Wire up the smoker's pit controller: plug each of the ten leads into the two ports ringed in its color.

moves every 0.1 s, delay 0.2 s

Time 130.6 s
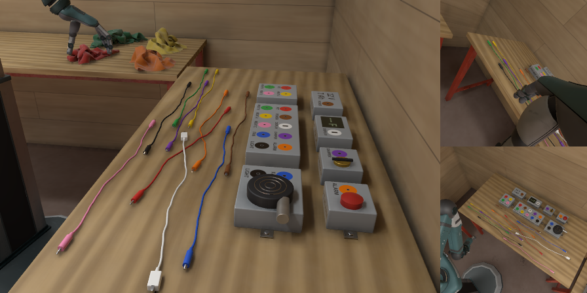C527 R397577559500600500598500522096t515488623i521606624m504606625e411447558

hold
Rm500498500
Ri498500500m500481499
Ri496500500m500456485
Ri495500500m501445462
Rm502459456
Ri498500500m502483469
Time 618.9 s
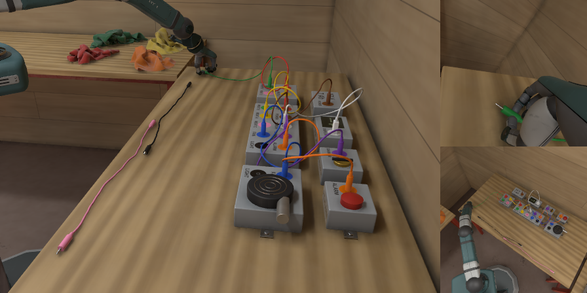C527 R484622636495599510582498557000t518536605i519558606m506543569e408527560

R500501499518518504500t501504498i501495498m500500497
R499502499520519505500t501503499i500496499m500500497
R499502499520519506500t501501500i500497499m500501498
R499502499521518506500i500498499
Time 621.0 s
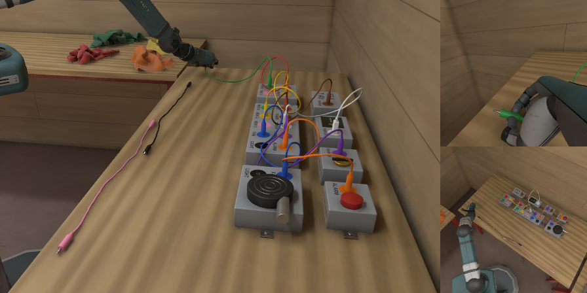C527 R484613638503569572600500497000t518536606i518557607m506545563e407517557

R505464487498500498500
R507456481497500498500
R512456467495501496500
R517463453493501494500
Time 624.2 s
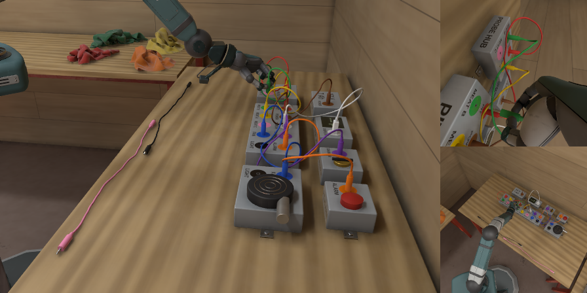C527 R535593519568557453561493579000t518536606i518557607m506545563e420500511

hold
R500501500
R500505500499500500500
R499511500
R499514500499500500500
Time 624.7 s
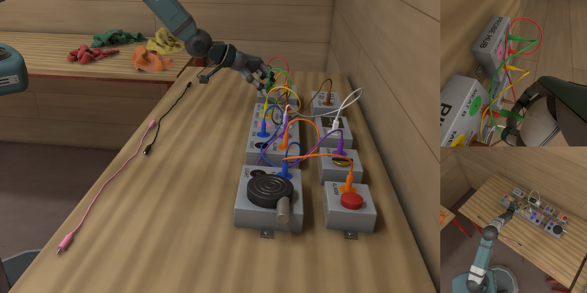C527 R534593519567557453561493579000t518536606i518557607m506545563e420501511

R500514500
R500511500499500500500
R500507500
R500504500
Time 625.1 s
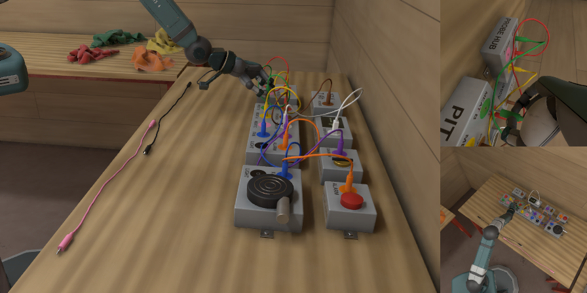C527 R534598518568557453560493579000t518536606i518557607m506545563e422504512

R500504500500500500500
R500505500
R500504500
R500502500
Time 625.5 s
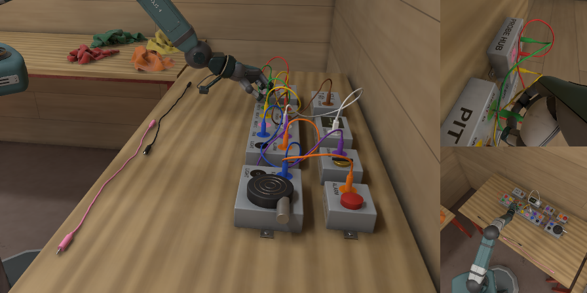C527 R534601518568557453560494580000t518536606i518557607m506545563e423506512

hold
R500501500
hold
R500501500t500509495i502491495
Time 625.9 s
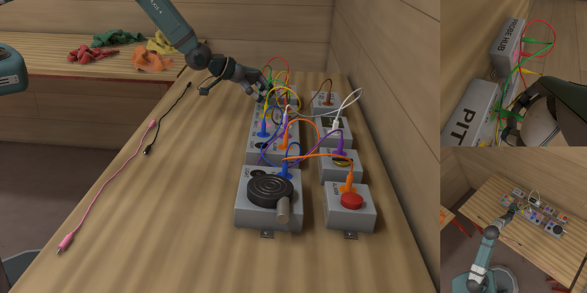C527 R534602518568557453560494580000t518536606i518557607m506545563e423506512

R500503500t500512493i502488493
R500504500t501513493
R500505499i501487493
R499506498i497487492
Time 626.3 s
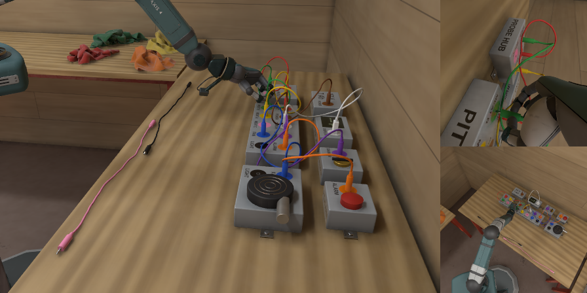C527 R534602519568557453560494580000t517536605i523558608m506545563e423506512

R499506498
R499505500i503487492
R500505500
R501504499
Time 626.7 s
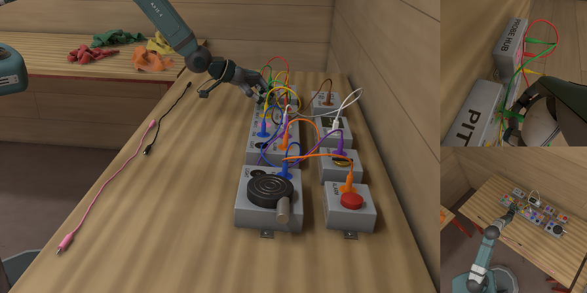C527 R534604518568557453560494579000t515537605i518558608m506545563e424508512

R500504500
R499504501
R499504501
R499505499
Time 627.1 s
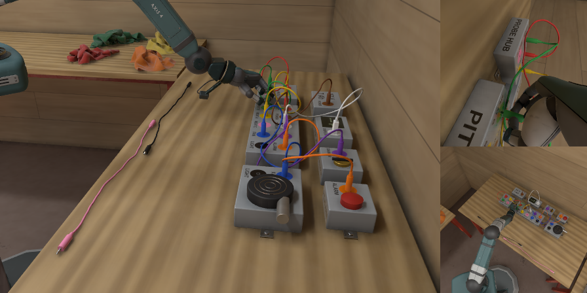C527 R534604518568557453560494579000t515537605i518558607m506545563e424508512

hold
hold
hold
R500503500
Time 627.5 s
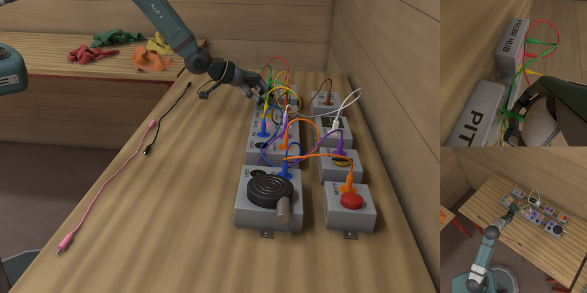C527 R534604518568556453560493579000t515537605i518558608m506545563e424508512

R500501500t504509496i502490494
Rt502503499i501496499
Rt500499500i500501500
Rt500497501i500503500
Rt499495501i499505499
Rt501493500i499507499m500499505
